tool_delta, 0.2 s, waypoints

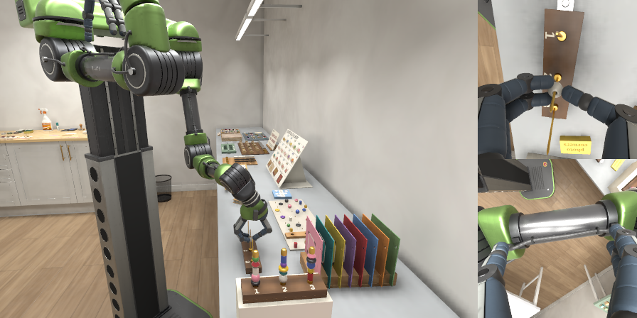R -338 -123 736, 0 100 0, 79 0 -61, 126, tips 0 -75 146, 12 74 147, -12 74 147. L 33 516 809, -9 99 5, 99 8 8, 9, tips 0 13 129, 12 -13 131, -12 -13 130. Base. Camera 1437, 0 27 96, 100 1 0

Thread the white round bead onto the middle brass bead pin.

R500500500 L498502523500500500498t500499499i500501499m500501499 B500500500
